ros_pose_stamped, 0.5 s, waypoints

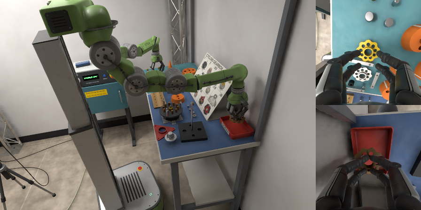R 659 -319 89, 10 -2 -99, -97 24 -10, 1, tips 20 -5 145, 18 11 147, -18 11 147, -18 -11 148. L 540 504 69, 0 0 -100, 100 -2 0, 36, tips 18 26 147, 18 -26 147, -18 -25 147, -18 26 147. Base. Camera 9 -951 759, 27 79 -56, 92 -38 -11
right_pose: {position: {x: 0.6595, y: -0.3188, z: 0.0895}, orientation: {x: -0.616, y: 0.786, z: -0.040, w: 0.031}}
right_gripper: {position: 0.0008}
right_thumb: {thumb_x: 0.0204, thumb_y: -0.0053, thumb_z: 0.1452}
right_index: {index_x: 0.0184, index_y: 0.0115, index_z: 0.1472}
right_middle: {middle_x: -0.0184, middle_y: 0.0112, middle_z: 0.1473}
right_ring: {ring_x: -0.0184, ring_y: -0.0114, ring_z: 0.1483}
left_pose: {position: {x: 0.5402, y: 0.5043, z: 0.0686}, orientation: {x: -0.715, y: -0.699, z: -0.001, w: 0.002}}
left_gripper: {position: 0.0357}
left_thumb: {thumb_x: 0.0182, thumb_y: 0.0259, thumb_z: 0.1467}
left_index: {index_x: 0.0184, index_y: -0.0259, index_z: 0.1466}
left_middle: {middle_x: -0.0184, middle_y: -0.0254, middle_z: 0.1467}
left_ring: {ring_x: -0.0184, ring_y: 0.0261, ring_z: 0.1470}
base: {forward: 0.0000, left: 0.0000, turn_left: 0.000}

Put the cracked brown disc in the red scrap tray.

right_pose: {position: {x: 0.6552, y: -0.3164, z: 0.0620}, orientation: {x: -0.616, y: 0.786, z: -0.040, w: 0.031}}
right_gripper: {position: 0.0000}
right_thumb: {thumb_x: 0.0187, thumb_y: 0.0022, thumb_z: 0.1410}
right_index: {index_x: 0.0184, index_y: -0.0062, index_z: 0.1389}
right_middle: {middle_x: -0.0184, middle_y: -0.0064, middle_z: 0.1389}
right_ring: {ring_x: -0.0184, ring_y: 0.0087, ring_z: 0.1385}
left_pose: {position: {x: 0.5402, y: 0.5044, z: 0.0685}, orientation: {x: -0.715, y: -0.699, z: -0.001, w: 0.002}}
left_thumb: {thumb_x: 0.0182, thumb_y: 0.0262, thumb_z: 0.1467}
left_index: {index_x: 0.0184, index_y: -0.0265, index_z: 0.1467}
left_middle: {middle_x: -0.0184, middle_y: -0.0259, middle_z: 0.1467}
left_ring: {ring_x: -0.0184, ring_y: 0.0267, ring_z: 0.1476}
